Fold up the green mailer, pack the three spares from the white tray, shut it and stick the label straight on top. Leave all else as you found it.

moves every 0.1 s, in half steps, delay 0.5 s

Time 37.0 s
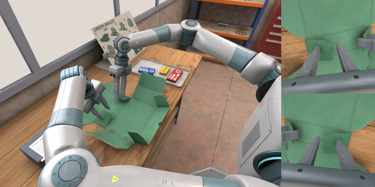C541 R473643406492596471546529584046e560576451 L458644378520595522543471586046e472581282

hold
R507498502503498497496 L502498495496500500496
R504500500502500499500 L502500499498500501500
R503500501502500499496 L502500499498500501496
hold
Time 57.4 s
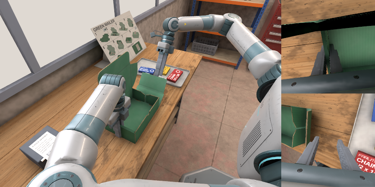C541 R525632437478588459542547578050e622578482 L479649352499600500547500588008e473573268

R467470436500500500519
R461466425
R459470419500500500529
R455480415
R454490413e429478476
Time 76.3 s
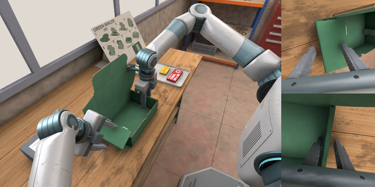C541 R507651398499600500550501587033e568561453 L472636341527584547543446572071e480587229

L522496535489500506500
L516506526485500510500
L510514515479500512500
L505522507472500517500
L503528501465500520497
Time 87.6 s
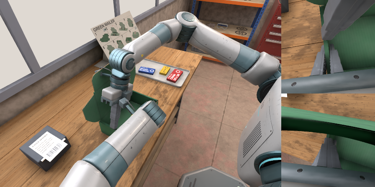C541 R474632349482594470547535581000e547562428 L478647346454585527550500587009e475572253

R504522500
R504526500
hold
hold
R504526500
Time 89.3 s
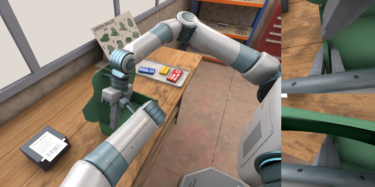C541 R474633349482593469547536581000e547562429 L478647346454585527550500587013e475572253

R507480506
R507470506
hold
R505482502
hold
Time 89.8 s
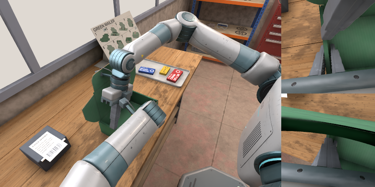C541 R474633349482593469547536581000e548562429 L478647346454585527550500587013e475572253

hold
hold
hold
R517496523504500499510
R536494549509500495509 L503498501498500501505
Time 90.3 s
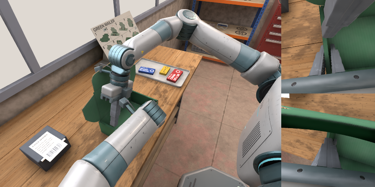C541 R475629350483594470547534581000e548560428 L478647346454585527550500587013e475572253

R555492582516500492500e536474538
R570490604519500488500e546468547 L503498501500500500504
R576492616521500488500e552468553 L504498499
R580494621523500487507e555474554 L503498497500500500503
R581500623523500487500e555482556
R580504626523500487514e557486555 L502498499500500500503
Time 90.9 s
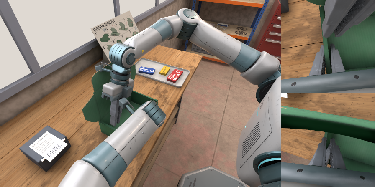C541 R477629354484595473548531582010e551558431 L478647346454585526550500587018e475572254

R580508626520500486500e559488555
R578510622518500487500
R566508601517500489500 L502498499
R550506575514500491500
R530504544509500495500
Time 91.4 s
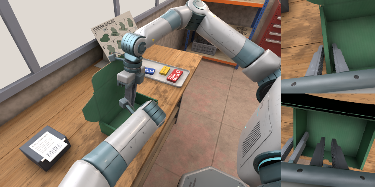C541 R491628375491599486549517585017e560553441 L478647346454585526550500587024e475572253

R516500524505500496503
R507498508502500499500
R503498503
hold
hold
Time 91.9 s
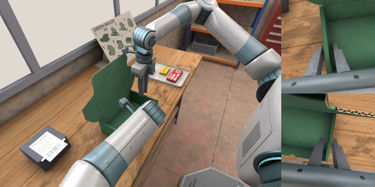C541 R504629397499600498550503587022e572551451 L478647346454585526550500587027e475572253

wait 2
R502508499
R504516499500502500500
R504524500
R504524500 L502494499498500501500
R503524501 L504476499496500495500
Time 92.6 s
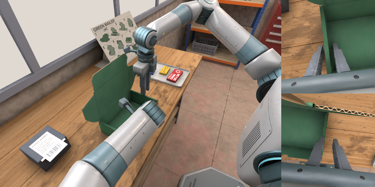C541 R506630400500600500550500587025e573551452 L478647346454585527550500587027e475572253

R503526501 L506454498491500488500
L506420498487500477500
L507394495482500468500
R505524502 L501378487481500462500
L495378474483502460500e524444478
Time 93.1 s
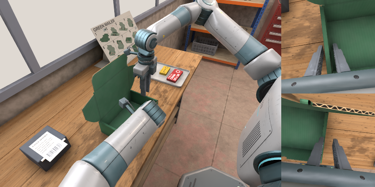C541 R506632400499600500551501586025e573552453 L478646346455585526550500587027e475571253

L473394452489504459500
L450416431493504460500
L434434416498504462500
L424442411501502463489
L414448419502502467500
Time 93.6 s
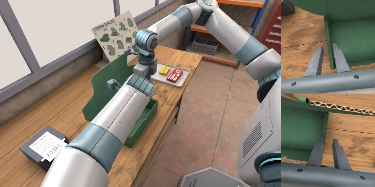C541 R506633400499600499551502586025e573553453 L478629344470594517550500587027e478562251

L405452436502502471486e501510487
L392460470501502480500
L386470503500500489493
L399480521
L422488525498500501500
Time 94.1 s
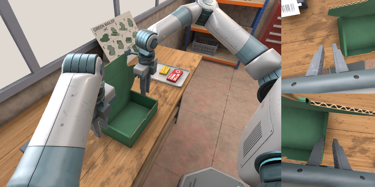C541 R506633400499600499551502586025e573553453 L467613330497599514551489586016e482561239

L451492518
hold
hold
hold
hold
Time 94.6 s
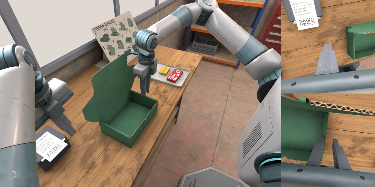C541 R506633400499600499551502586025e573553453 L446607326510598515550482585000e480562243

hold
hold
hold
L501500504
hold
hold
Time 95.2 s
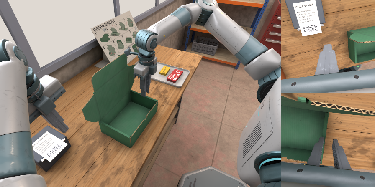C541 R506633400499600499551502586025e573553453 L442606327509599515550483585000e479562248

L501498504
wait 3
R505490502e496488489
R509460507503506497500
R530446529504528499500
R555446554502554499517
R576470576500574500500e589474548
R587496589500582500518e598486555
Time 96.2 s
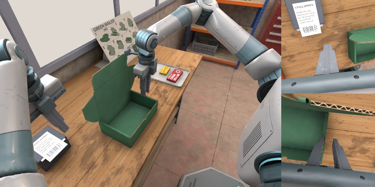C541 R506633400499600499551502586025e573553453 L442606328509599515550483585000e479562248

R591512598500586500500e603496557
R592520606500588500510e610506559
R595524616500588500500e617516560
R598528623500590500500e623524558
R598532629500588500500e625532553
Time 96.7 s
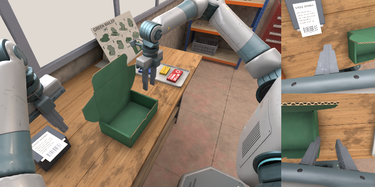C541 R512626407500600500569500572042e582547456 L441606328509599515550483585000e479562248

R599534631500588500500e625540549
R599534631499588498500e624564549
R596532628501586497500e620572544
R584528607501572497500
R563520581502554499500e572554522
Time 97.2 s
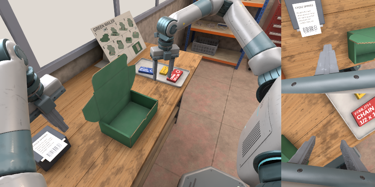C541 R530629429499600500598501519069e605548468 L441606328509599515550483585000e479562248

R537510548502532499500e541534512
R519504521502516499500
hold
hold
R502498499
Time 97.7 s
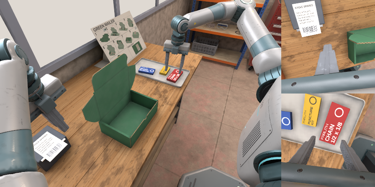C541 R549636455500600499592500460069e631559478 L442606328509599515550483585000e479562248

hold
R502500499
R499514498
R499530496500502500500
R499548496
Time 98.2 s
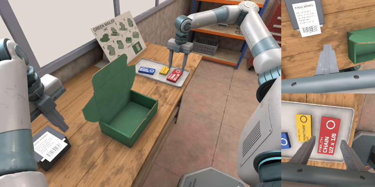C541 R554638461500600500585500448069e637564479 L441606328509599515550483585000e479562248

R500558496500502500497
R501554497
R501544497
R501526497
hold
hold
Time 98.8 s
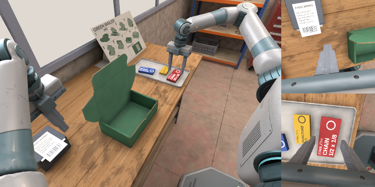C541 R554643461500600500585500447069e636565480 L442606328509599515550483585000e479562248

R502500499501500502497
R502498499500500500497
R502498499500500500497
hold
R499498498500500500497
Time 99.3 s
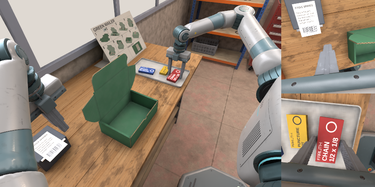C541 R554650461500600500585500447066e635568481 L442606328509599515550483585000e479562248

hold
R501498497500500500497
hold
R502498499500500500497
R502498499500500500497
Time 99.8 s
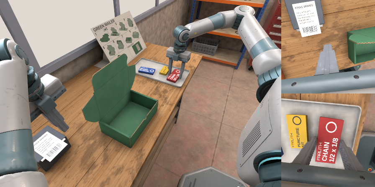C541 R554650461500600500585500447058e635569481 L442606328509599515550483585000e479562248

R502498499500500500497
R502498499500500500497
R502498499500500500497
R502498499500500500497
R502498499500500500497
R502494499500500500497
R501472497501500502497
R498446494501496502497e497474493
R484416474501484502497
R468400450500468500497
R446412420500448500497
R429434398502434499497e399444472
R420454385500424500497e382448466
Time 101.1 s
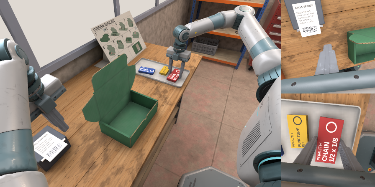C541 R554648461500600500585500447057e635568481 L441606328509599515550483585000e479562248

R415464378500420500500e374454460
R416468376500418500500e374462456
R416470376500418500500e372470450
R413472373500422500500e370476445
R410476371498426501500e366480435
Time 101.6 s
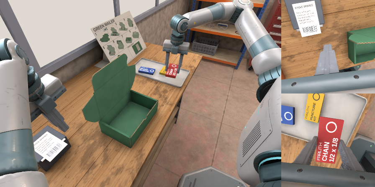C541 R545633448500600500596500474057e627559478 L442606328509599515550483585000e479562248

R405482369498432501500e366486429
R405488367498440501500e365494421
R405494367501444502500e367502414
R405496367501446502500e370506406
R405498367499446503500e376512399
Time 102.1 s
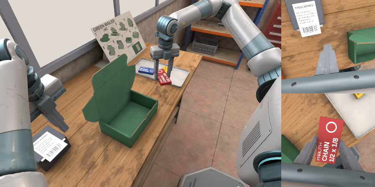C541 R527627424500600501596500529057e602551468 L441606328509599515550483585000e479562248

R403498368498448501500e382516393
R405502367498450501497e386522387
R409508372499456503497e395528386
R428516395501468502497e417528405
R449522423501482502497e441526430
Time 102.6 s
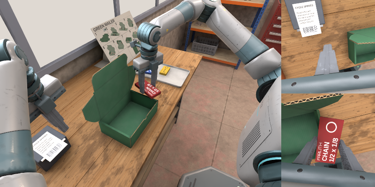C541 R505625394500600501572499569057e570549448 L441606328509599515550483585000e479562248

R473516457499494503497
R488508481499500503497
R498500494499500503497
R502498499501500502497
R503496501500500500497
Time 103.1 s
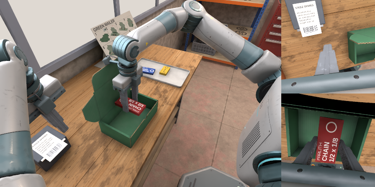C541 R489628372501600501551499586057e553552430 L441606328509599515550483585000e479562248

R503496501500500500497 L502498499
R503496501500500500497
R503496501500500500497
hold
R503508503500500500497
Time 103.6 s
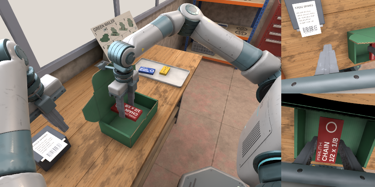C541 R486630368500600500550500587057e549554425 L441606328509599515550483585000e479561248

R501530504498502501497
R501558504498502501497
R501584504
R503590501
R503580501
R502556499e489530498
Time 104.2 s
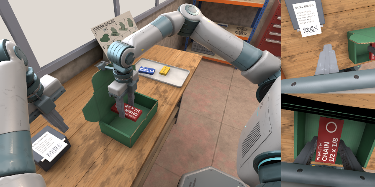C541 R486631368500600500550500587057e549555426 L441606328509599515550483585000e479562248

R504532500
R504518500500500500510
R504506500500500500509
hold
R503500501
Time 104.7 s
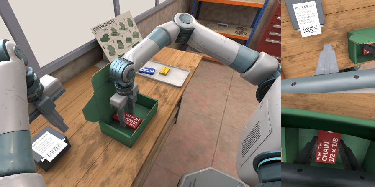C541 R486646369500600500551500586057e546563427 L441606328509599515550483585000e479562248

hold
hold
R503466501
R503430501
R505386507
R515366516
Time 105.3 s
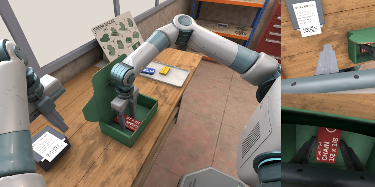C541 R486650369500600500551500586066e546565427 L441606328509599515550483585000e479562248

R535386553500498500500e548442535
R560422591500494500500
R577460625500494500500
R587484640500494500500
R591496645500494500500e604508615
R593502644502492499500e610512608
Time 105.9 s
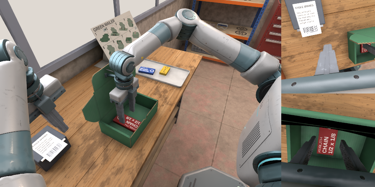C541 R487633370500600500551500586066e551555429 L441606328509599515550483585000e479562248

R593502644501492497500e614516602
R590504646501492497500e615524595
R573508652499494498500e609532585
R553514657500492500500e595538571
R523520662502492499500e572542554
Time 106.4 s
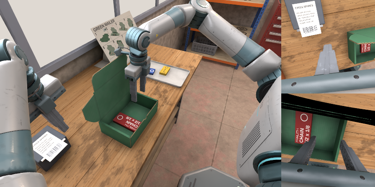C541 R500626392499600499548501588066e566553447 L441606328509599515550483585000e479562248

R502526664502490499500e550546541
R487530663502490499500e530544529
R480532666502490499500
R478532667502490499500
R480530662502490499500
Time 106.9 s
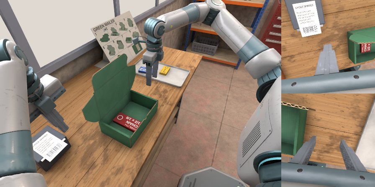C541 R516628422499600499543501590066e589557466 L441606328509599515550483585000e479562248

R483526635503492501500
R487518601503494501500
R493510560
hold
hold
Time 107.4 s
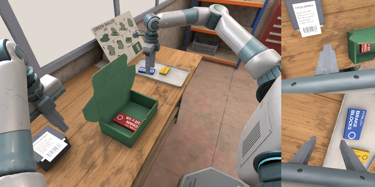C541 R513634459500600499535501594066e597568474 L441606328509599515550483585000e479562248

hold
R500498500
hold
R500500500
R499514498
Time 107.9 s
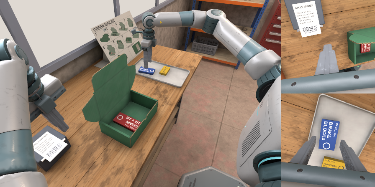C541 R511638475500600499532501595066e597571474 L441606328509599515550483585000e479562248

R497530497
R497548497e485520499
R497558497500500500496e487524501
R499554498e492522501
R499542498
R502526499
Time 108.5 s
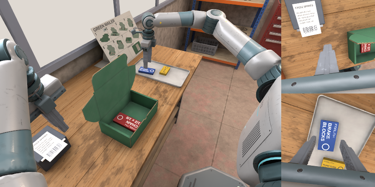C541 R511639476500600500532500595066e596571474 L441606328509599515550483585000e479562248

hold
hold
R502500499500500500497
R502498499500500500497
R502498499500500500497
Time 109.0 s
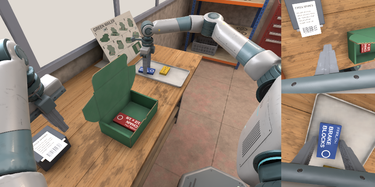C541 R510649475500600500532500595062e595575475 L441606328509599515550483585000e479562248

hold
R502498499500500500497
hold
R502498499500500500497
hold
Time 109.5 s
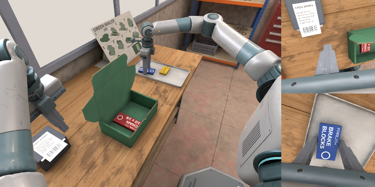C541 R510650475500600500532500595056e595576475 L441606328509599515550483585000e479562248

R501498497501500502497
R501498497501500502497
R502498499500500500497
R502498499500500500497
R502498499500500500497
R502498499500500500497
R502498499500500500497
